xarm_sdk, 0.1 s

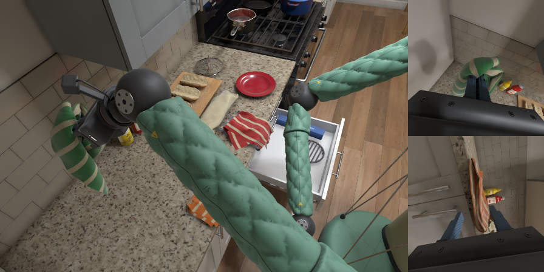R 759 89 435, 93 -35 -10, 9 -2 100, 60. L 1113 181 982, 84 -14 -53, -16 -99 1, 4. Base. Camera 796 519 1366, 11 -64 -76, -99 -7 -8
right.set_servo_cartesian([758.6, 89.0, 434.7, 95.6, 0.6, 69.7])
right.set_gripper_position(462)
left.set_servo_cartesian([1112.8, 180.6, 981.6, 179.4, -58.0, -8.7])
left.set_gripper_position(27)
base.move(0.0, 0.0, 0.0)

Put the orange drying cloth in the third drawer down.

right.set_servo_cartesian([776.5, 80.9, 435.8, 93.1, 0.4, 66.9])
left.set_servo_cartesian([1112.8, 180.7, 981.6, 179.4, -58.0, -8.8])
left.set_gripper_position(8)
base.move(0.1, 0.0, 0.0)
